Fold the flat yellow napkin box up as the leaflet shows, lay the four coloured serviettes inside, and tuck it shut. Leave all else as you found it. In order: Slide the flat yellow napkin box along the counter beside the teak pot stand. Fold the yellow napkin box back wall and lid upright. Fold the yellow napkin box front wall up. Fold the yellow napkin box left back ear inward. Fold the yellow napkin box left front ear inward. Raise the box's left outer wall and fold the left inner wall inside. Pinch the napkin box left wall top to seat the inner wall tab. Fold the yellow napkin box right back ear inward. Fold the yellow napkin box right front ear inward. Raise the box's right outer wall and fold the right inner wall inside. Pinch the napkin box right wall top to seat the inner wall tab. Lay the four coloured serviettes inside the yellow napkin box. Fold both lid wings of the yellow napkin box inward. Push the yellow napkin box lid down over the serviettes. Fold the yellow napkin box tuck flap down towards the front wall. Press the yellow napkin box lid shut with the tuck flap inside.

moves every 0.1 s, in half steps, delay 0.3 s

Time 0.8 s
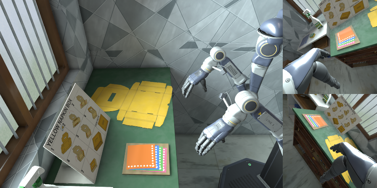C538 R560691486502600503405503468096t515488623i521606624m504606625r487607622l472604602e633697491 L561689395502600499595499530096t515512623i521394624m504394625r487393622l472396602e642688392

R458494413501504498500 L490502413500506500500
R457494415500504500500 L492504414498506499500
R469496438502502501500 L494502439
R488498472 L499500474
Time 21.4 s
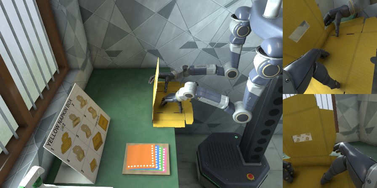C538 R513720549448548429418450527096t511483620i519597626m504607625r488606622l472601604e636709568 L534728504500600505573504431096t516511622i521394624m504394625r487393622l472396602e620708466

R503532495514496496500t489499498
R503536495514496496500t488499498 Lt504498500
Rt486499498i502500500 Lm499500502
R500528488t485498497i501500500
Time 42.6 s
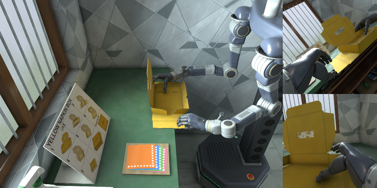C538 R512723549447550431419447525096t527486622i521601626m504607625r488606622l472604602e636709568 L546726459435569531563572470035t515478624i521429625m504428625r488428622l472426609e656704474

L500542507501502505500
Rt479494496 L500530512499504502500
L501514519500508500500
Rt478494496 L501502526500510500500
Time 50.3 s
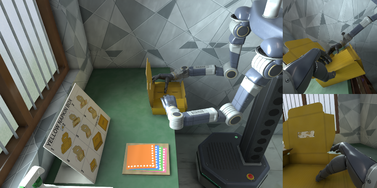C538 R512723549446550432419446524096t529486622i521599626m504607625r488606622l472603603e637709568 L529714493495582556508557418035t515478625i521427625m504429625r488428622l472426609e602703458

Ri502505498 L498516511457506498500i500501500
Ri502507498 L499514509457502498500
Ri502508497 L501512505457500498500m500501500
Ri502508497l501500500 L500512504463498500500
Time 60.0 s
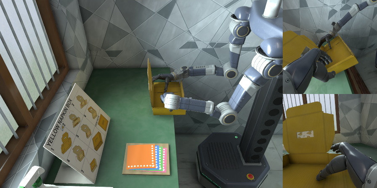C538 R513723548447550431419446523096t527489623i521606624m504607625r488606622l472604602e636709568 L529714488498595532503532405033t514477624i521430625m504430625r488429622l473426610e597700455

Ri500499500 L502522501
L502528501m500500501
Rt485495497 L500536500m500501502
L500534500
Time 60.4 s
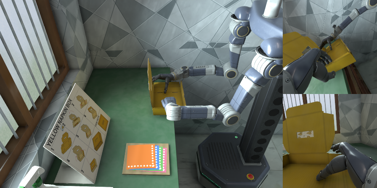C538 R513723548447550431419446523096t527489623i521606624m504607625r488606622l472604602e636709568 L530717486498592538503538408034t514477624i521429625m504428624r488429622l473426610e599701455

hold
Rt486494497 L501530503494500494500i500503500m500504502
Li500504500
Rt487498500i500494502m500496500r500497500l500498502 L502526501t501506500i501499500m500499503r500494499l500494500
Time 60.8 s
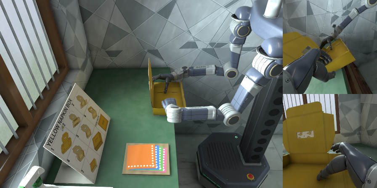C538 R513723548447550431419446524096t526489623i521605624m504607625r488606622l472604602e636709568 L530718486496592540502540408037t514478624i521426625m504426624r488428622l473426610e599701455

Rt488509501i500484502m500488500r500488500l500492505 L502508501t501514500i501489500m500489503r500488500l500486500
Rt488510501i500485501r500488500 L503484499t500522500i501477499m500484503r500480500l500484499
R494504494501500503500t488510501i500490500m500488500r500489500l500501499 L502466501495498497500t500525500i500469498m500473501r500480500l500480494
R492492491496498500500t490511500i500491499m500488500r500488500 L502456501497494498500t500521499m500476499r500480500l500484493
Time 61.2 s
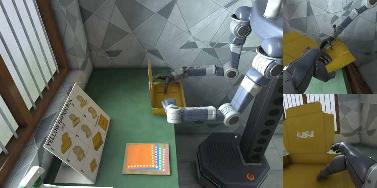C538 R513723549447550431419446524096t527489623i521602625m504604625r488604622l472604602e636709568 L530718486497592540503540408041t515481624i521425625m504425625r488425621l473422610e599701455

R491478488494496499500t493510500i500490500m500488500r500488500 L504464505495486497500i499491499m500485498l499489494
R492468491493494496500t498510500i500489500m500488500r500488500 L503474511489476496500t500505499r500492500
R495464504496494495500t500511500i500488500m500488500r500488500 L501480519481464493500r500496499
R500468521498492492500t500510500i500495500m500489500r500494500 L501484526477454491500
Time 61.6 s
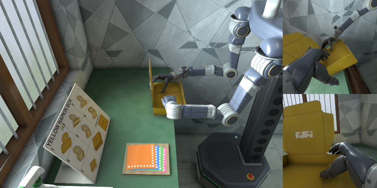C538 R511722548448549430419447523067t516504625i521585625m504587625r488587622l473602604e635709568 L530712486498593537507537407096t515509624i522393624m504396627r488399622l473399604e599701455

R501470538501490487500t500509500i500495500m500495500r500495500 L500488532478448490500
R500474548502488485500t500502499i500496499r500497500l499498501 L499492534479446488500
R499478550505490484500t501515497i500489498m500495499 L498500540484446488500
R501486547505492484500t502527492i500484496m500491497l500497501 L496508546489446487500m500501500
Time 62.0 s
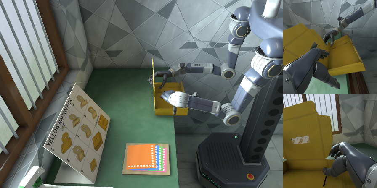C538 R511714551456551426413454519040t515518625i521573626m504572626r488575622l473601604e630709569 L529708491494598520541520411096t515512623i521394624m504393625r488393621l472399604e604704459

R500490539508496486500t500501501i500503501m500499500l500495502 L497514554491446488500
R498492531512500486500m500504501l500482503 L499520557493446489500
R494494527521502487500l499484502 L500526548493456492500
R491494525529502486500 L500532532496468495500
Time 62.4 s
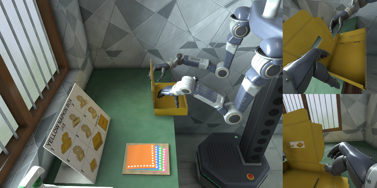C538 R511711560466557425408463513012t516537620i521560623m504566624r488572622l473595607e622708571 L528709499498600509572508431096t515512623i521394624m504394625r488393621l472399604e607705463

R488492521532502488500l499496500 L500540516499484497500
R488494516534502489500l500496499 L501546503
R492496509536502490500 L503550499500500500500
R495496504535502492500 L503550499
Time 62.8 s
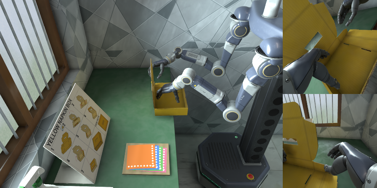C538 R509710567472573437405471508033t515523625i521571626m504571625r488572622l472577610e616706573 L528715508502600505589500454096t515512623i521394624m504394625r488393621l472399604e609706466

R498496499533502496500 L503544499
R501500494532502497500 L501536498
R503504488532500497500 L501530498
R503508483532498497500 L504534498m500498500
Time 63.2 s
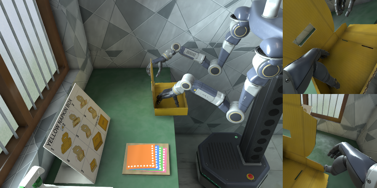C538 R507710570477588459403476503034t515523625i521571626m504572625r488572622l472573609e612705574 L528726509502600505589500455096t515512623i521394624m504394625r488393621l472399604e615707465

R503512479532500497500 L504534498
R502514476529500498500
R502510485519498499500 Lm499496501
R501504494 Lm499495502
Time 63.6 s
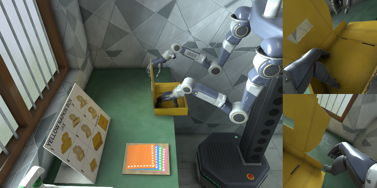C538 R508712567479596484403478497034t515523625i521571626m504572625r488572622l472573609e612705573 L527729509498600506589504455096t515513623i521394624m505396624r488393621l472399604e616707465

hold
L506532497t500498501m499494502
Lt501497501m499493501
hold
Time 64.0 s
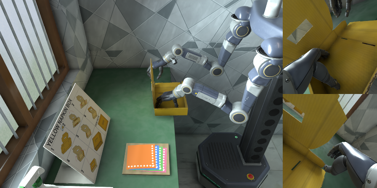C538 R509713566479597492403479494034t515523625i521571626m504572625r488572622l472573609e613705572 L527729509498600506589504455096t515514622i521394624m504397625r488393621l472399604e616708465

R496500500 Lm499492501
R493502500
Lm498492501
Lm498491500
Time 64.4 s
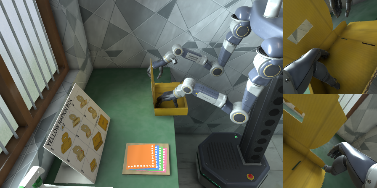C538 R509713566479597492403478494034t515523625i521571626m504572625r488572622l472573609e613705572 L528728509498600506589505455096t515513623i521394624m504396625r488393621l472399604e617708465

Lt501497501
Lm498490500
hold
Lm498490499
Lm499493499
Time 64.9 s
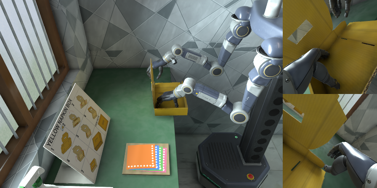C538 R508713566479597492403478494034t515523625i521571626m504572625r488572622l472573609e612705572 L528728509498600506589505455096t515512623i521394624m504396626r488393621l472399604e617708465

hold
Lm500499500
R499504497 Lm500501501
R500522488505502499500 Lm500504501
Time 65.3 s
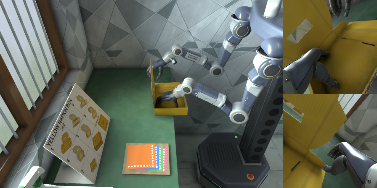C538 R508713566479597492403479494034t515523625i521571626m504572625r488572622l472573609e612705572 L527729509499600505589503455096t515514623i521394624m503387624r488393621l472399604e616708465

R503544479510502499500 Lt501495502m500506502
R505542480509502501500 Lt501494502m501508502
R511528485506500501500 Lm501510503
R530514492503496502500 Lt500493502m501511503
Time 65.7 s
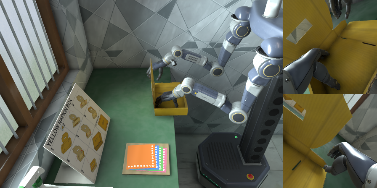C538 R508718564480598496402480494034t515523625i521571626m504572625r488572622l472573609e614706571 L527729509499600505589503455096t515514622i521394624m503385623r488393621l472399604e616707465

R550504497502492501500 Lm501512503
R555498492500488500500 Lt500492502m500514503
R551498483500486500500 Lt499491503m501515504
R543498474500486500500 Lt499490503m501517504
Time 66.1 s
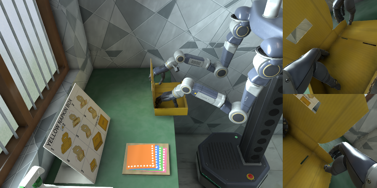C538 R516722562479598498403478490034t515523625i521572626m504572625r488572622l472573609e622708571 L527729509499600505589503455096t516515622i521394624m504386623r488393621l472398604e616707465

R535500467499486502500 Lm501518504
R526502459497486512500 Lt499489503m501520504
R520506454495486520500i501498499 Lm501521504
R514506452493486524500 Lt499488503m501522504
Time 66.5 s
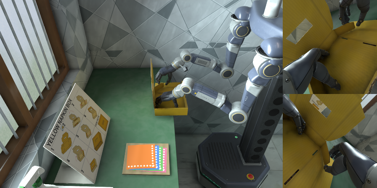C538 R525722557478597496405478481035t515523625i521572626m504572625r488572622l472573609e631709570 L527729509499600505589503455096t516515622i521394624m504386624r488393621l472398604e616707465

R504506454492486526500 Lt499487503m501523503
R494508458492488526500 Lm501523503
R485510462491488523500 Lt499487503m501523503
R480508467492488518500 Lt499486504
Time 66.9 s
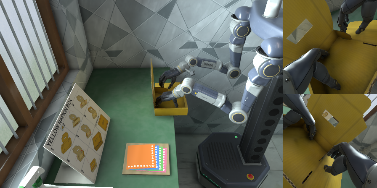C538 R527723546462592488413460472033t515523625i521570625m504572625r488572622l472573609e641709569 L527729509498600505589504455096t516515622i521394624m504390624r488393621l472398604e616707465

R477506473494490515500i500501501 Lt499485504
R476502477498494508500 Lt499484504
R478502483499496502500i499501501
R484502488
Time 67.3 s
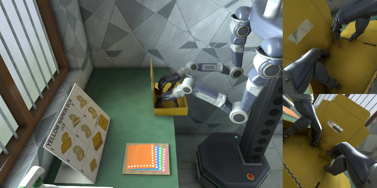C538 R523724539450584480422446468033t515523625i522570625m504572625r488572622l472573609e642709569 L527729509498600506589505455096t516514623i521394624m504395625r488393621l472398603e616708465

R490502494 Lt498484504
hold
Lt498485503m500517503
hold
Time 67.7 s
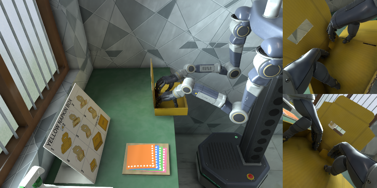C538 R519724536450584478423445467034t515523625i521571626m504571625r488572622l472573609e639709570 L527729509498600506589504455096t516513623i521394624m504395625r488393621l472398603e616708465

hold
Lm501517503l500498499
Lt499486503
R514498512503504495500 Lt499487503
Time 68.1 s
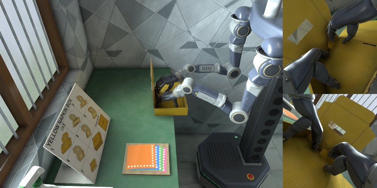C538 R519724536450584478423445467034t515523625i521571626m504571625r488572622l472573609e639709570 L527728509498600506589504455096t515512623i521394624m503394625r488393621l472397603e616708465

R536496534505510487500 Lt498489502m501516502
R536492562510518471500 Lt498490502
R516488585514526455500 Lm501515502
R511476578514524455500 Lt498492502
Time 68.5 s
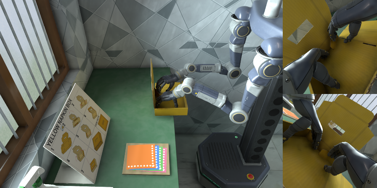C538 R523723540453586482420450468034t515523625i521571626m504571625r488572622l472573609e642709569 L527728509498600506589505455096t515512623i521394624m504395626r488393621l472396602e616708465

R520462546508516470500 Lt498493501
R534458522506510482500 Lt498494501m501514502
R545460510504506489500 Lt498494501m501513502
R555472504502504492500 Lm501513502
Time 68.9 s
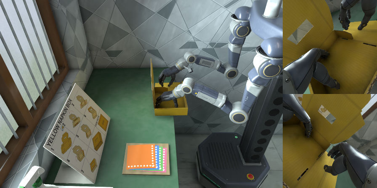C538 R529719555477597495405476479034t515523625i521571626m504572625r488572622l472573609e634709570 L527728509497600506589505455096t515513622i521394624m504396626r488393621l472396602e616708465

R564488500501504491500 Lm501513502
R567498499501504494500 Lm501512502
R565502498500504496500
R557510498
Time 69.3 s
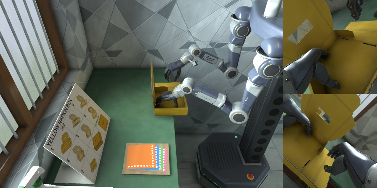C538 R541712557484599497403484483034t515523625i521571626m504572625r488572622l472573609e638709569 L527728509498600506589505455096t515513622i521394624m504395625r488393621l472396602e616708465

R543522497
R521532496501500498500 Lm501512502
R495536497
R473528498500498500500 Lm501511502
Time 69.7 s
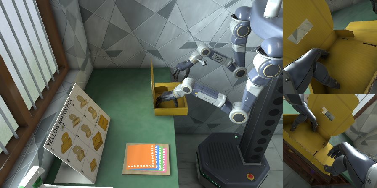C538 R554715556485599498402485485034t515523625i521571626m504572625r488572622l472573609e652708568 L527728509498600506589504455096t515512622i521394624m504395625r488393621l472396602e616708465

R456512500500494500500
R451500497500492500500 Lm501511503
R452498491500492500500 Lt499496501
R455500481500490500500t499501499
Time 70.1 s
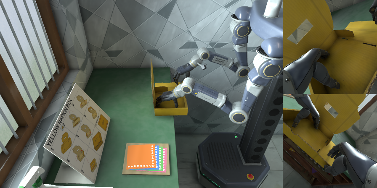C538 R550720556486599498402486483034t515522625i521571626m504572625r488572622l472573609e650708569 L527728509498600505589504455096t515512623i521394624m504395625r488393621l472396602e616708465

R458500469500490500500
R463498460500490500500 Lm501510502
R471498454500488500500
R481500452500490500500t500502500 Lt499495501m501509502
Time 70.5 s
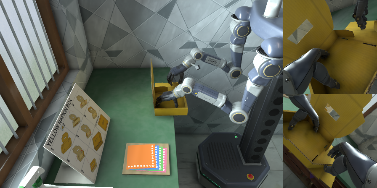C538 R540720552486599497404486476036t515521624i521571626m504572625r488572622l472573609e639709569 L527728509498600506589505455096t515513622i521394624m504395626r488393621l472396602e616708465

R491502451500490500500
R500502452500490500500t501502500 Lm501508502
R508502454500490500500t501502500
R515500458500492500500 Lm501508502
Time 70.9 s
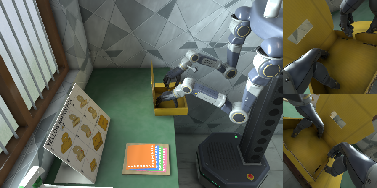C538 R536719542487599496406486468034t514522624i521571626m504570625r488572622l472573609e632709570 L527728509498600506589504455096t515512622i521394624m504395626r488393621l472396602e616708465

R520502465500492500500
R520502473
R519502479498496499500t501500500 Lm501508502
R515502486
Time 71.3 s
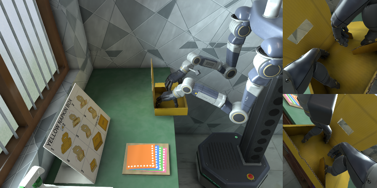C538 R539720533487599495409486462033t514523624i521571626m504572625r488572622l472573609e633709570 L527728509498600505589504455096t515512623i521394624m504394625r488393621l472396602e616708465

R509502492 Lm501507502
Rt501499500
hold
Rt502498500
